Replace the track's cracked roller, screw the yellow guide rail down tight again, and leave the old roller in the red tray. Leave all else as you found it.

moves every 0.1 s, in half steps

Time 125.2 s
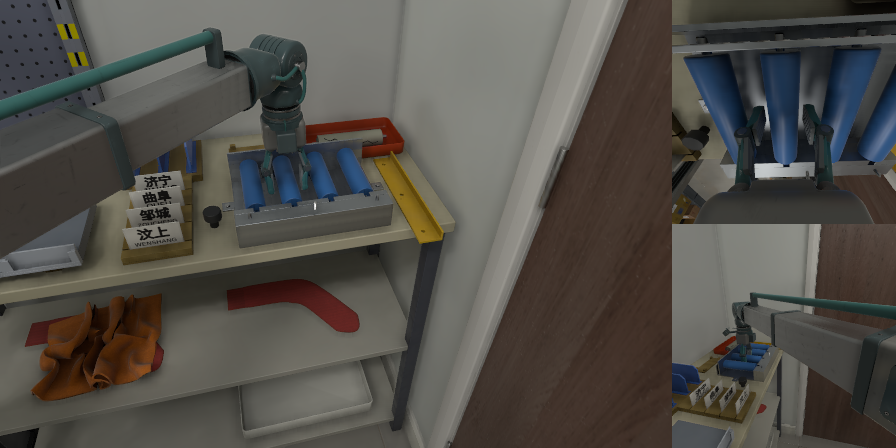C540 R481625423501600500597500524048e468567402

R500474500
R504448499500500500476
R524428501
R551428505
R586450509
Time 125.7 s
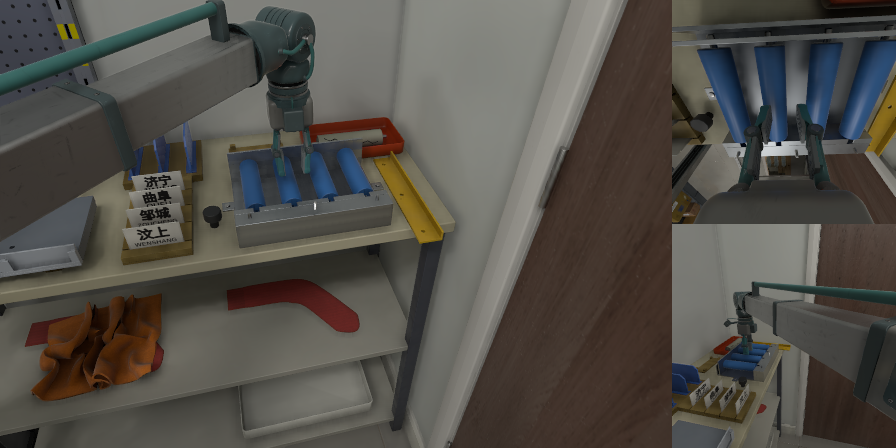C540 R486613423501600500597499524026e471558402

R611474512
R627492512
R634500511
R634500511
R632500512500500500500
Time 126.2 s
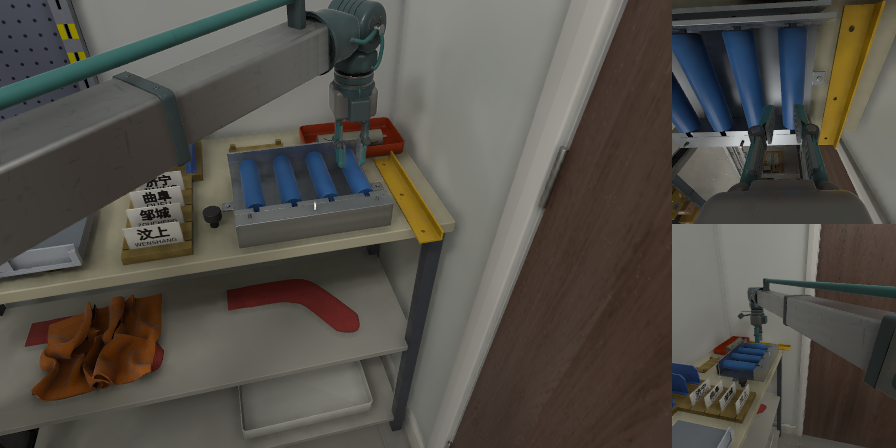C540 R514611426500600500597500524024e496555406

R632500512
R630504512
R623518510
R606534508
R569550505
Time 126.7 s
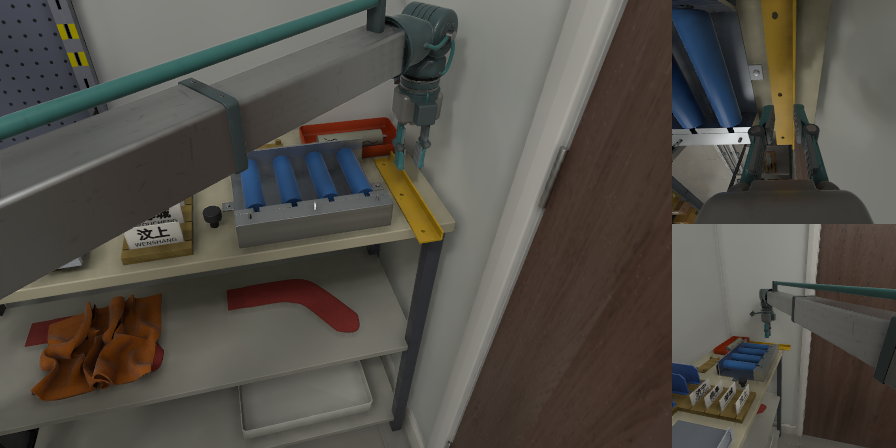C540 R539615428500600500597500524024e521557409

R534554503
R508540501
hold
R500506500
hold
hold
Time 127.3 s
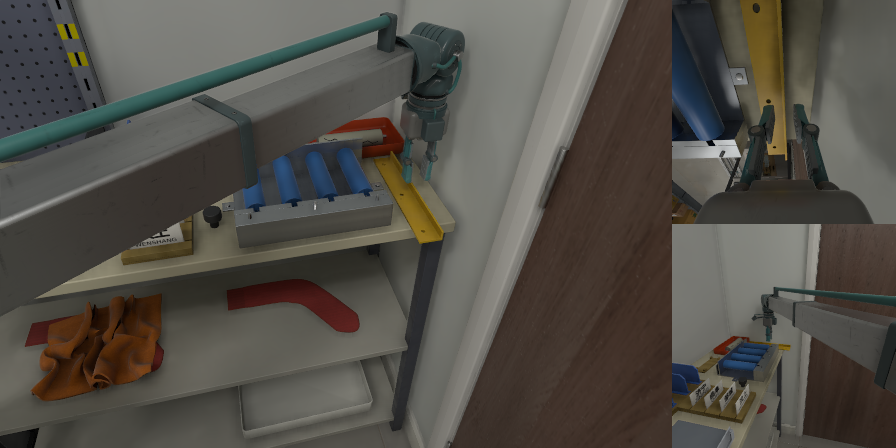C540 R542621428500600500597500524024e525564410

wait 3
R500516500
R499530498501500502500
R499540498
R500538500
R500526500
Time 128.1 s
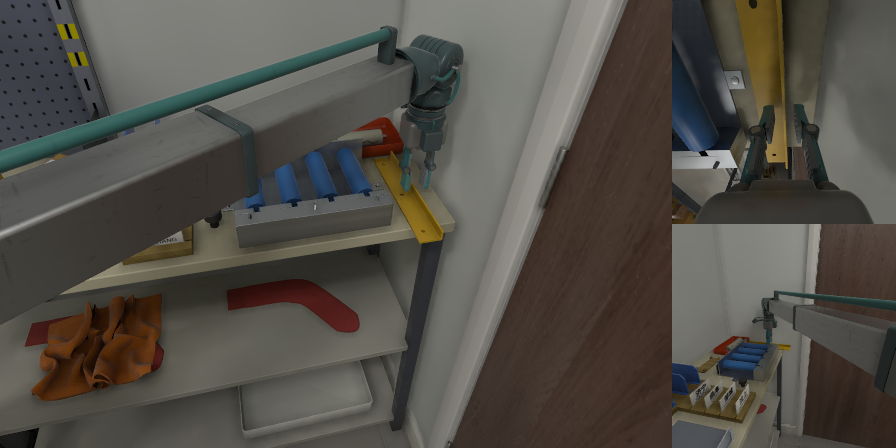C540 R542627428500600500597500524024e525569410

hold
R500506500
R500502500500500500476
hold
hold
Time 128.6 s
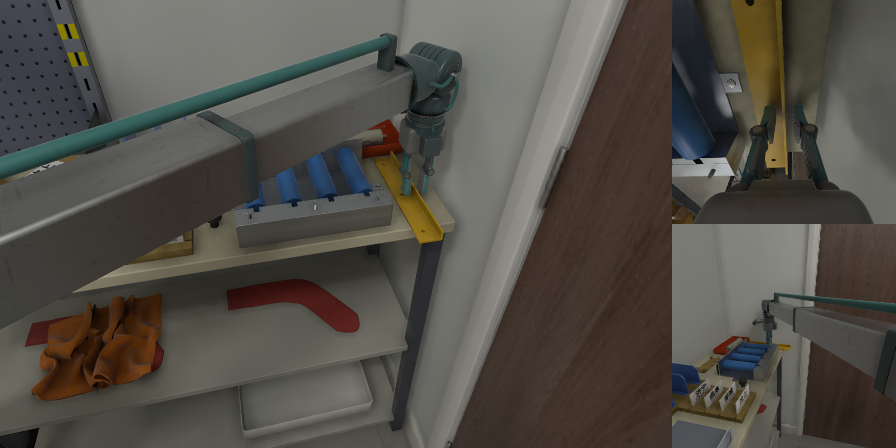C540 R542629428500600500597500524017e525571410

hold
hold
hold
hold
hold
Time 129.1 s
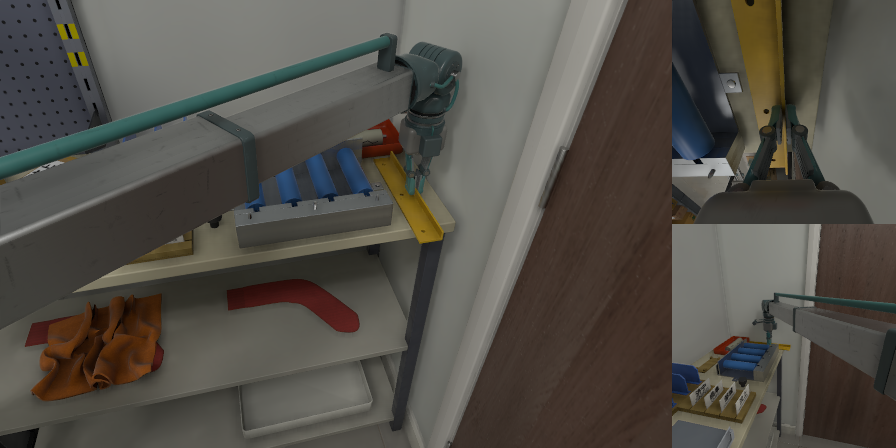C540 R542629428500600500597500524003e525571410

R500472500
R500440500
R500400500
R496382498500496500500
R482400491500484500500
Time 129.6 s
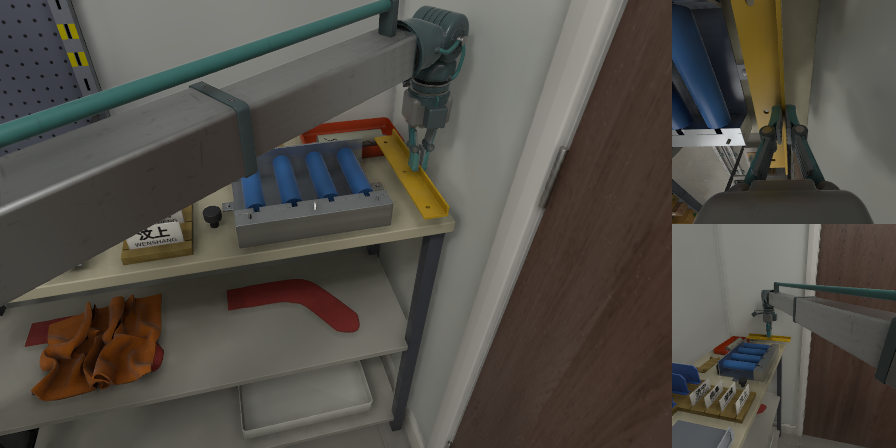C540 R542613428500600500597500526003e525559410

R466434484500468500500
R454468479500458500500
R450486477500454500500
R450494477500454500500
R450498477500452500500
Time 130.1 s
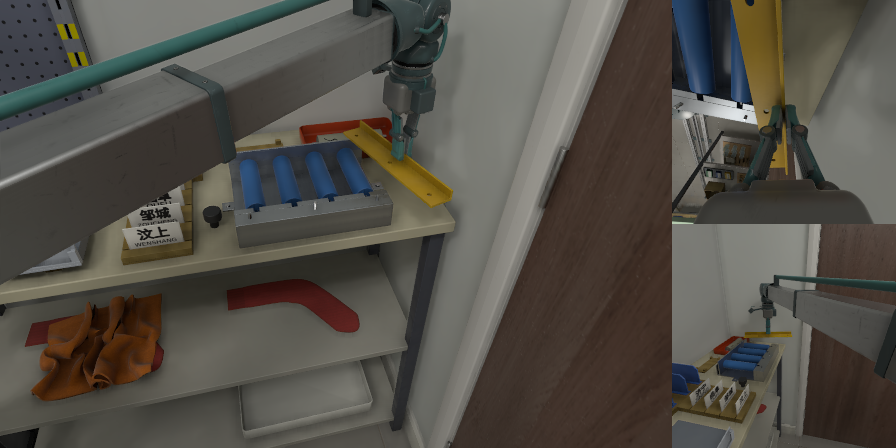C540 R532607424500600500584500554003e517551405

R450498477500452500500
R450498477500452500500
R450498477498454501500
R450498477498454501500
R450500477500452500500
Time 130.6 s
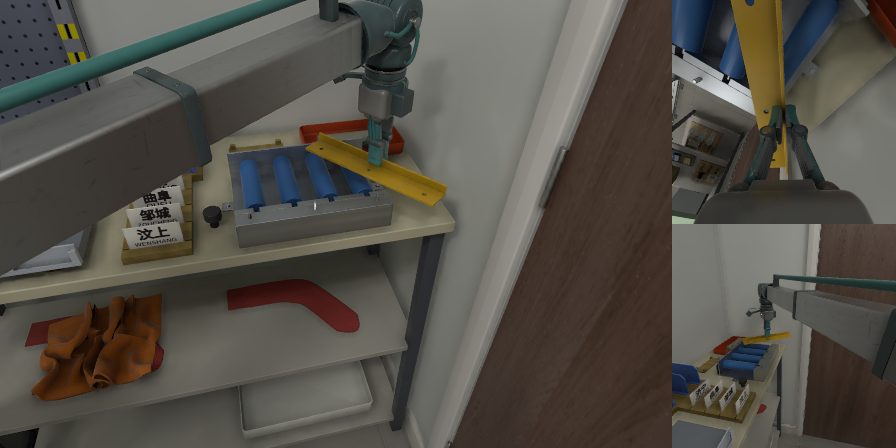C540 R521607419500600500560500580003e506551400

R448500475500452500500
R448498475500452500500
R450498477500454500500
R450498477500454500500
R450498477500452500500
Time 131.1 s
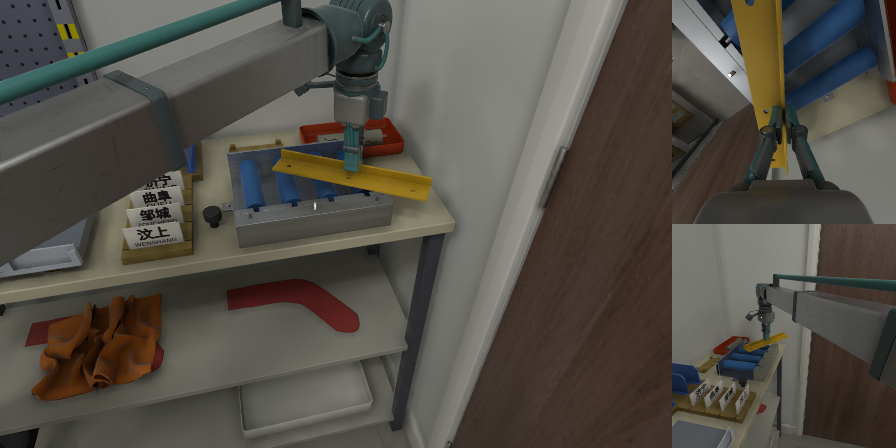C540 R510607414500600500528500596003e496551395

R450498477500452500500
R450498477498452501500
R450498477498454501500
R450500477500454500500
R450500477500456500500
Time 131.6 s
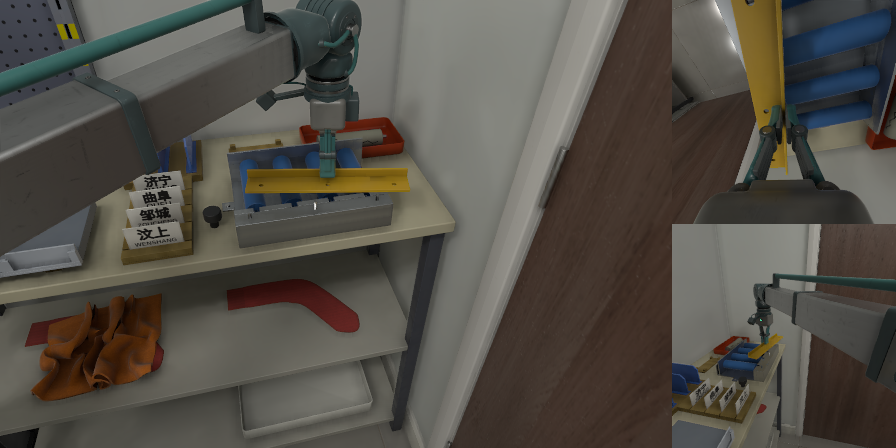C540 R499607409500600500493500600003e485551389

R454504479500458500500
R467516486500470500500
R482526491500482500500
R493522495
R499512498
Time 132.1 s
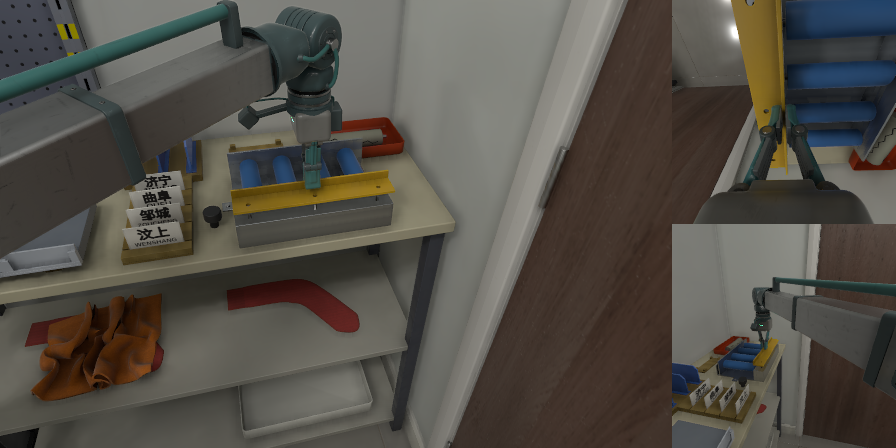C540 R494611406500600500476500597003e479554386

hold
hold
R500498500
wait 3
R500502500
R500506500
R500510500
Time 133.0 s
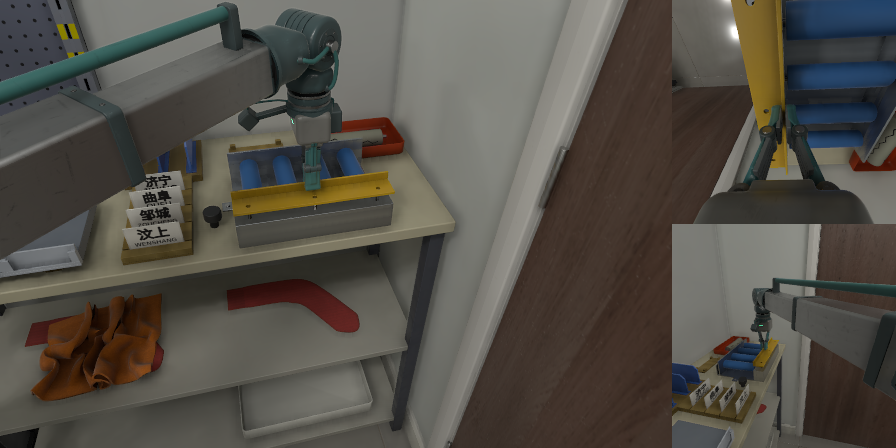C540 R494611406500600500476500597003e479555386

R500512500
R500512500
R500512500
R499512498
R499510498
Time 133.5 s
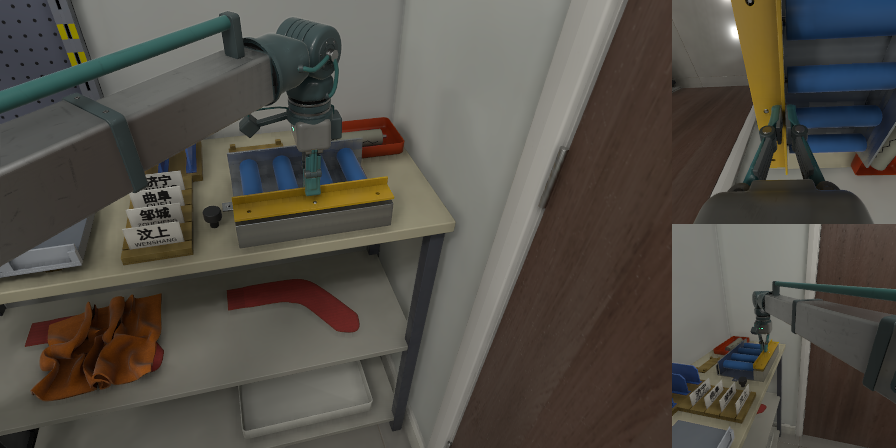C540 R494614406500600500476500597003e479558386

R500510500
R500508500500498500500
R500506500
R500504500500500500510
R500502500500500500507
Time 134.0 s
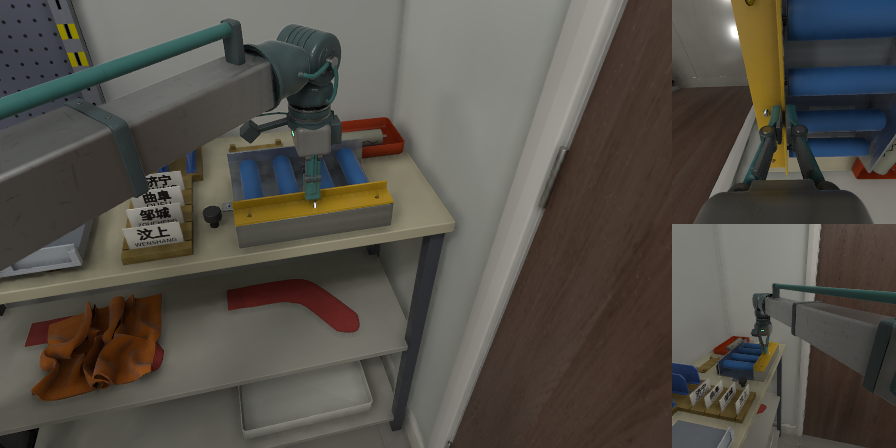C540 R494616406500600500475500597003e479559386

hold
R500500500
hold
hold
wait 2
R500472500
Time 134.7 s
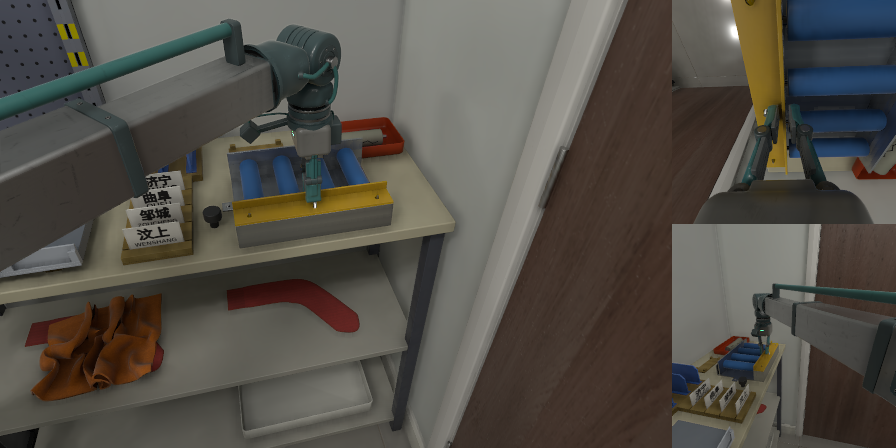C540 R494616406500600500475500597013e479560386

R492450499500500500535
R455446496
R413464492
R380482493
R366492492
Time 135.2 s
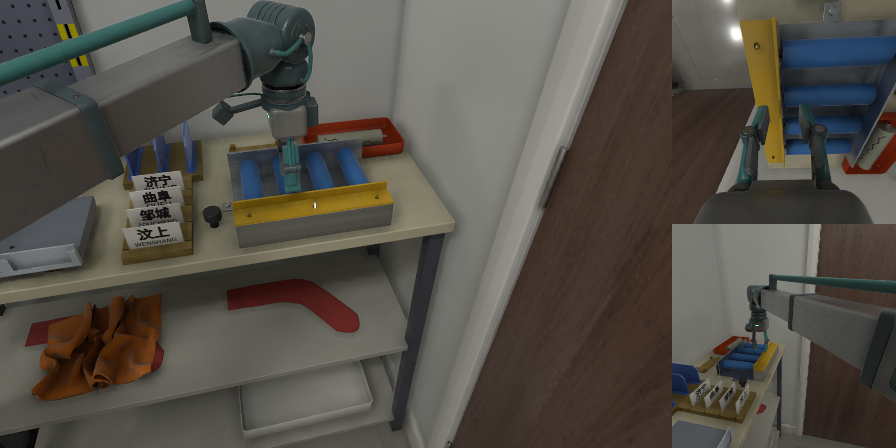C540 R482608405500600500475500597046e468552385

R365498490
R366504489
R376518491
R393536493
R429552496
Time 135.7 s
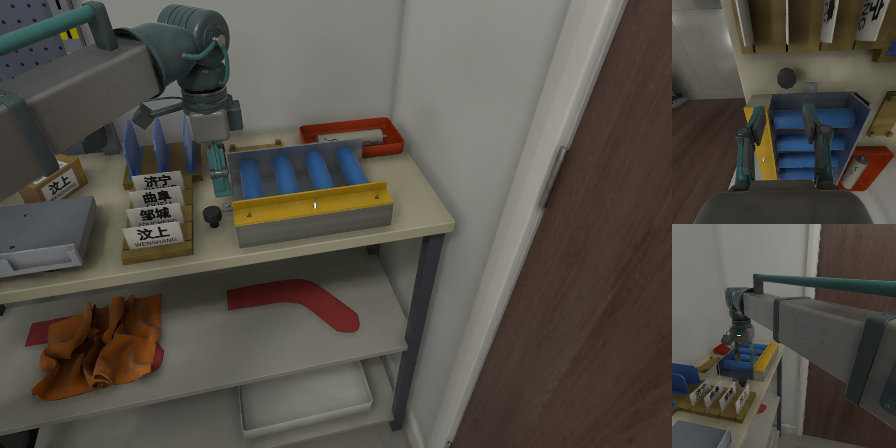C540 R455610403500600500475500597048e443554381

R465556498
R490542500
hold
hold
R500502500
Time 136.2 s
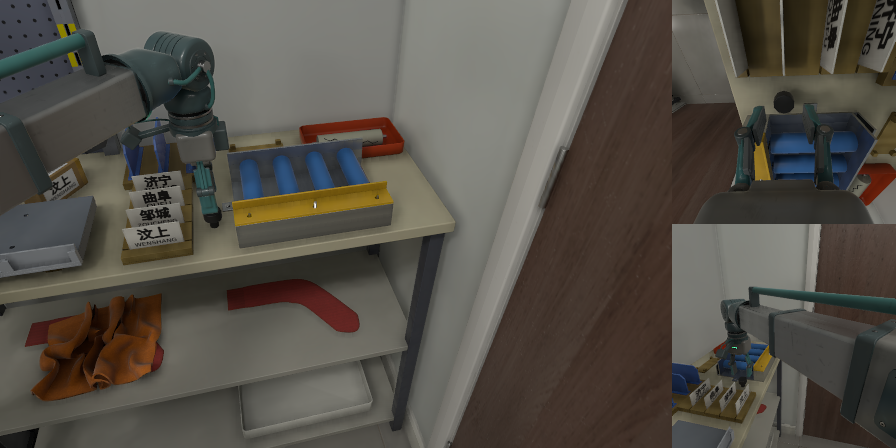C540 R450618403500600500475500597048e440561381

hold
hold
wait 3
R500516500
R500532500
R500544500
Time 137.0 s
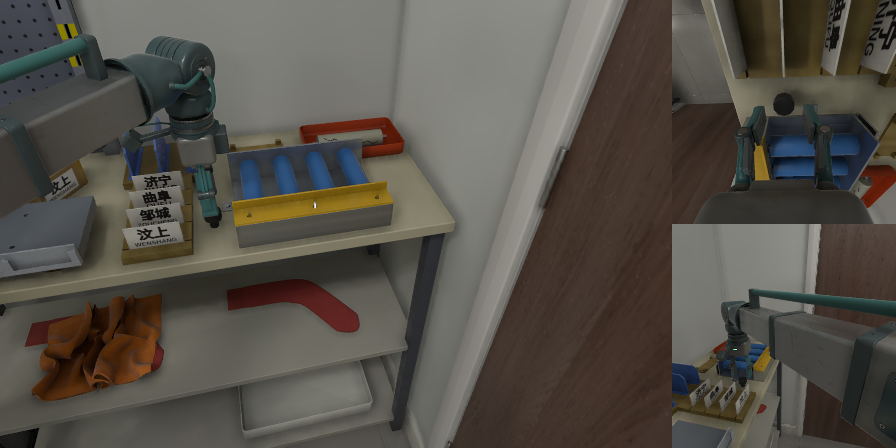C540 R450620403500600500475500597048e440563381

R500542500
R500528500
R500516500
hold
hold
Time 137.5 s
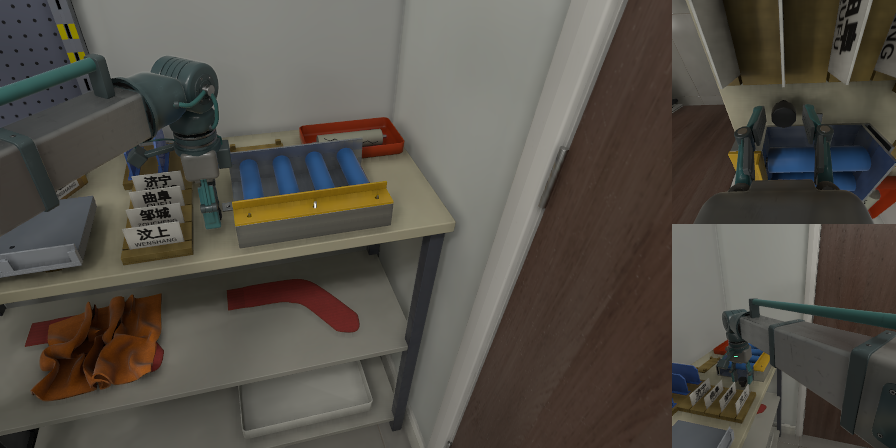C540 R450626403500600500475500597048e440568381

R500500500500500500472
hold
hold
hold
hold
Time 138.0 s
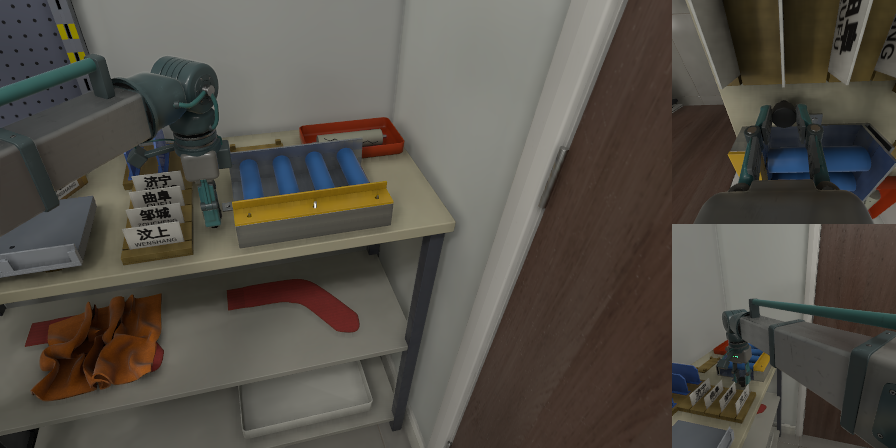C540 R450626403500600500475500597031e440568381

hold
hold
hold
R500472500
R502442499
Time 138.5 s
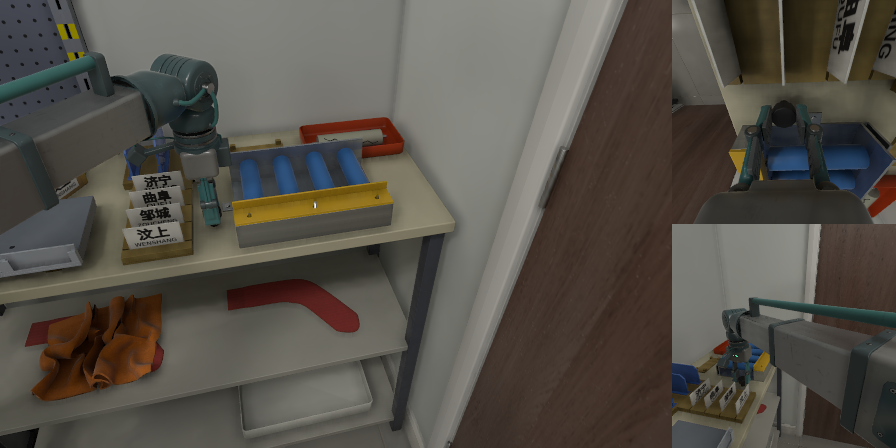C540 R450624403500600500475500597030e440567381

R502406499
R509390498
R539404496500492500500
R579432494500482500500
R611468493500474500500
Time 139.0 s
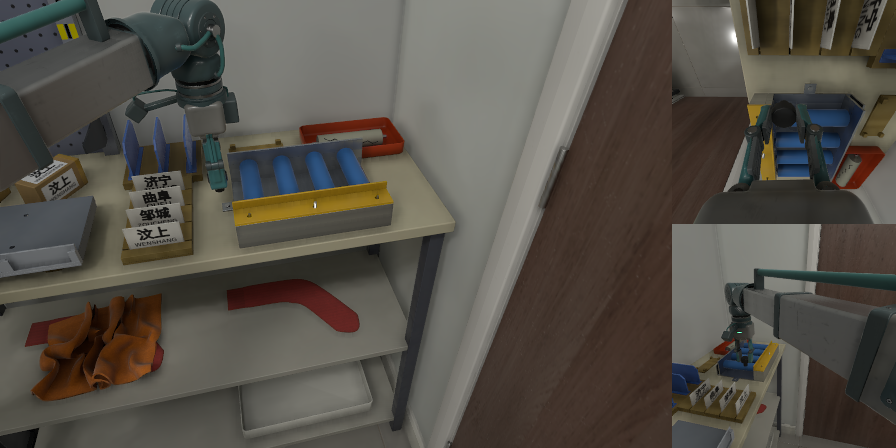C540 R458605403500600500469500595030e445551380

R629490492500470500500
R634500493500468500500
R634504493500468500500
R631506492500468500500
R620508491499472498500
